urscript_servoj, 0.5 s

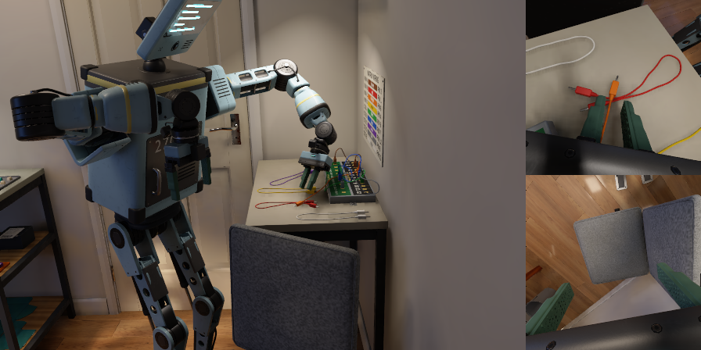R joints 131 58 -110 122 -75 86 -118, 377 -264 247, 0 0 -100, 1 100 0, 110. L joints -58 121 33 97 149 -48 75, 403 304 61, -11 -62 -78, -99 17 0, 22. Torso joints 497. Base. Camera 1125 -1091 637, -51 80 -32, 85 52 -6
servoj([2.2918, 1.0108, -1.9204, 2.1314, -1.3066, 1.5032, -2.0675]) # right
rq_move(0) # right
servoj([-1.0102, 2.1193, 0.5821, 1.6959, 2.6081, -0.8302, 1.3093]) # left
rq_move(205) # left
set_torso([0.497])
set_base([0.000, 0.000, 0.0000])

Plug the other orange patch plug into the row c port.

servoj([-1.1079, 2.2039, 0.6259, 1.6840, 2.6160, -0.7938, 1.2589]) # left
rq_move(212) # left
